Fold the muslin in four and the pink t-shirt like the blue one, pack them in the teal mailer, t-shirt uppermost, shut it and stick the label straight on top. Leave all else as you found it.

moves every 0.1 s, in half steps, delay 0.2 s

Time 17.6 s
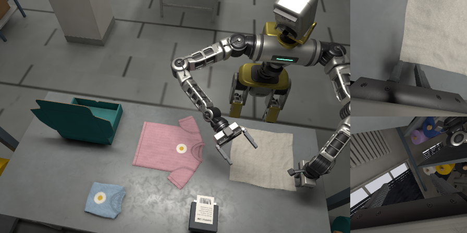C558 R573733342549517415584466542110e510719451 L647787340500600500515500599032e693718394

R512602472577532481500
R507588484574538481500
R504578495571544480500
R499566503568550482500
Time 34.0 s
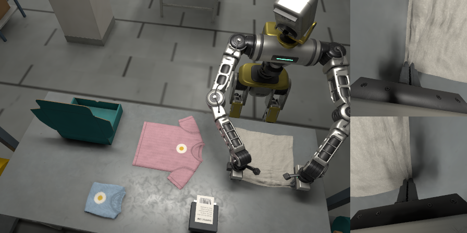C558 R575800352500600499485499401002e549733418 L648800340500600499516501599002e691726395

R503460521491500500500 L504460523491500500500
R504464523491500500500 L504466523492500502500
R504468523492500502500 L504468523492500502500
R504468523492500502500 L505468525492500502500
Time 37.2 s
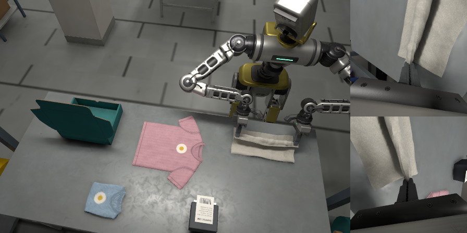C558 R584787401492585448487447416002e519737447 L657787389492585448513553584002e731723409

R505526520492500502500 L505528520493500500500
R502516512 L502516512
L500506504498500501500
hold
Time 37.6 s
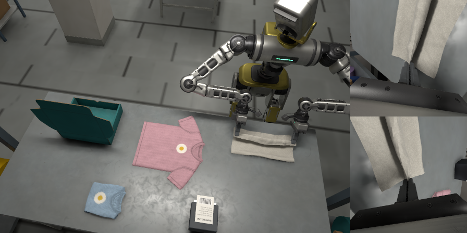C558 R585792405491582444487443419002e519741450 L657792393492582444513557581002e730728410

hold
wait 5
R501508506499500498500 L503506505
R503514514 L505512513
R503516517497500499500 L505514518
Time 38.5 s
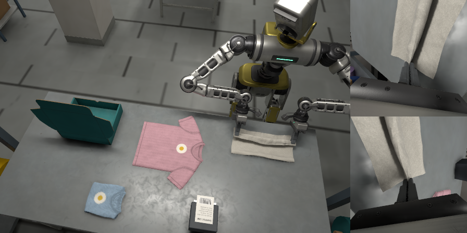C558 R585792405491582444487443419002e519741450 L657792393492582444513557581002e730728410

R504514516 L507514517
R503514514 L506514515
R504516516 L505514513
R503514514 L505512513
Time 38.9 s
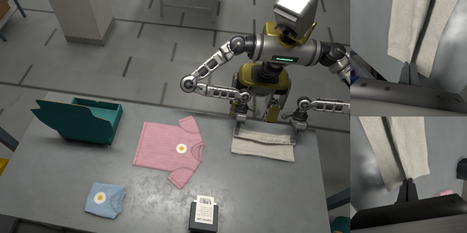C558 R586795408491582443487442419002e520742451 L658795396492582444513557581002e731730411

R502508512500500500510 L504510511500500500510
R501504511500500500506 L503506510500500500506
R500502509503500501509 L502502508501500502506
R501500506 L501498506503500501500
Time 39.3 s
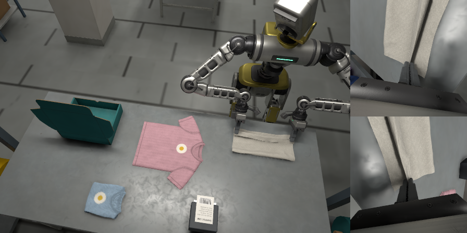C558 R586797411492582443487442419012e520744453 L659798399491582444513557581012e731732413

R503498505502500499506 L501498506502500499506
R501500506502500499500 L500498507502500499500
R499498505503500501506 L500498507503500501507
R499496503503500501500 L499496503503500501500
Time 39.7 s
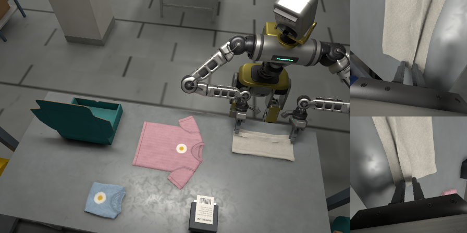C558 R587797412492583444487444418020e520745453 L660797401492583445513556582019e731732413

R500494500502500499500 L501496502502500499500
R500496500502500499500 L500496500
L500498500
hold
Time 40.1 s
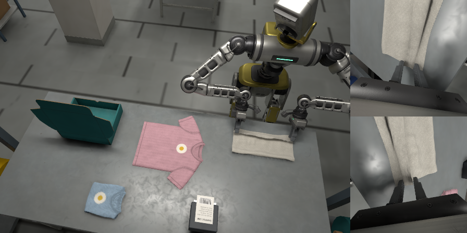C558 R587797413492583446487445418026e520744453 L660797401492584446513555583026e732732413

hold
hold
hold
hold
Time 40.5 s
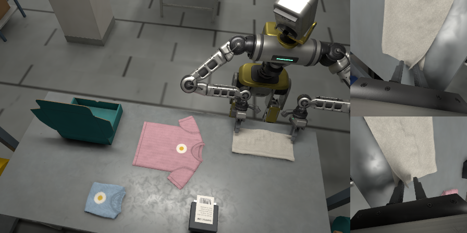C558 R587797413492584446487445417026e520744453 L660797401492584446513555583026e732732413

hold
R502500508509500500500e500494491 L500500507509500500500
R504502516517500497500e500490488 L502502515517500497500
R505502520519500496500 L504502519520500495500
R504500519521500497500 L504502519521500497500
R504502519521500497500 L502502520521500497500
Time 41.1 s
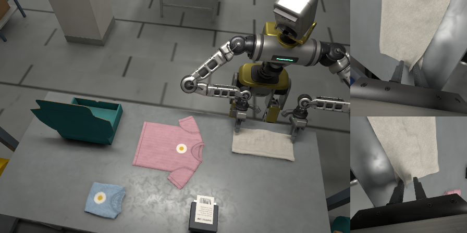C558 R587797415492587451486451414026e520743451 L660797403492587451513549586026e732731412

R504502519520500498500 L504502519519500496500
R502502520517500497500 L502500520517500497500
R504500519517500497500 L502502520517500497500e499490494
R504502519517500497500 L504502519517500497500e499488494
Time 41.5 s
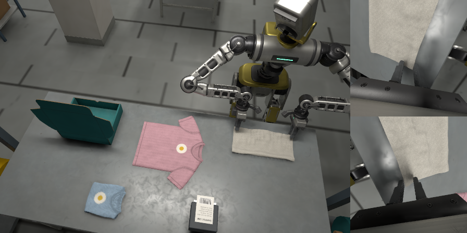C558 R588797419494593465486464408026e520742450 L661797407495593465514536592026e732729412

R504502519515500498500 L504502519515500498500
R501502518514500497500 L503502517515500498500
R502500515514500497503 L503500514514500497503
R500494509512500498500 L502492508512500498500
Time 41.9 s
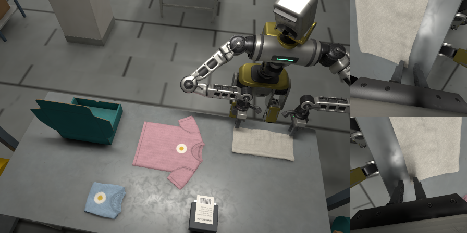C558 R589797423496597477485477404026e520741450 L661797412496597478515522596026e732726411

R502484503509500500500 L501482506511500499500
R501468502509500500500 L500470504508500498500
R500456504508500498504 L500458504506500499503
R499446503506500499500 L499446503506500499500
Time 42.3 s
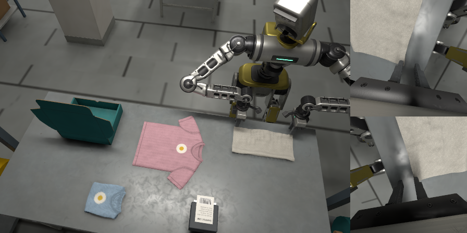C558 R589795425498599486485486402029e520740448 L662795414498599487515513598029e732724410

R499444503507500500500 L500444504508500498500
R501464502 L501464502
hold
hold
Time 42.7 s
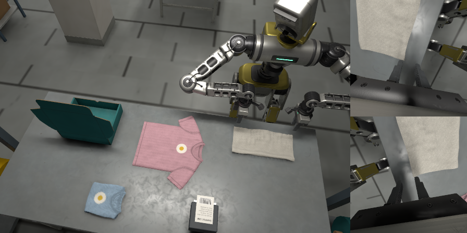C558 R589784426498600491485491402033e519736445 L662784414499600491515509598032e733719409

R500500500
R502500499500502500500 L500500496500502500500
R514498492499512498500 L496498481501514502500
R526498485499522498500 L494496465502526499500
R532498484501528497500 L493496456503530498500
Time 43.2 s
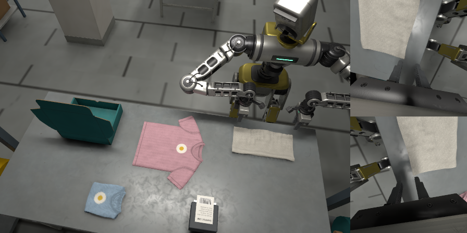C558 R589783426498600491484491402033e520736445 L662783414499600492516508598032e733718409

R534496483500530496500 L492498454502532499500
R534496483498530497500 L493498456502532499500
R534498483498528497500e534510471 L493498460502532499500e490484490
R535500485498528497500e532500468 L492498461502532499500
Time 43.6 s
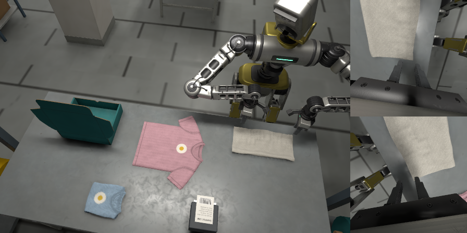C558 R596782422499600491463491408033e528740438 L660783405498600494539506592032e732716408

R537498484498528497500e532490463 L493498463502532499500
R538498485499528498500e531486462 L495498464502532499500
R538498485501528497500e533486465 L495498466503532498500
R538500485500528496500e535496473 L494500469503532498500
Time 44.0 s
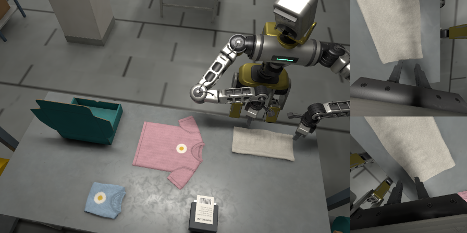C558 R604782419499599490444491418033e535739430 L659782396498600496560504580032e730713406

R538500485498530497500e535496473 L495500471502532499500
R539500487498530497500e537490472 L496500472502532499500
R539498487498528497500e539496475 L497500474502532499500
R539500487499528498500e539504480 L497500479501532497500
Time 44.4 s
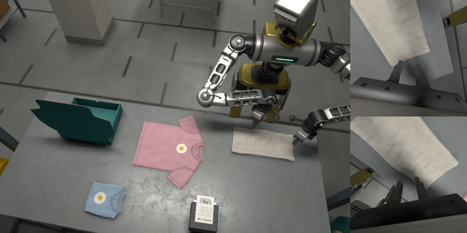C558 R612782416499599490427492432033e543737424 L658782389499600499577502564032e727712404

R541500488501528497500e541498479 L496500481501532497500
R545500490498528497500e542490476 L496500481502528499500
R547502489498526497500e544496480 L496504481500524500500
R552504486498526497500e549506486 L493504483498522501500
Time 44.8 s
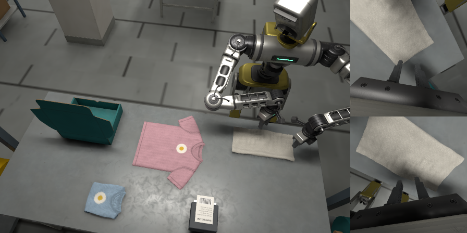C558 R620782413498599490415493447033e549737420 L657782385500600500589500546032e725711403

R557508486498526497500 L491506484500522500500
R559510487495526496500 L491510484500524500500
R561512486495526496500 L492514486500524500500
R561514486498526497500 L490514487500522500500
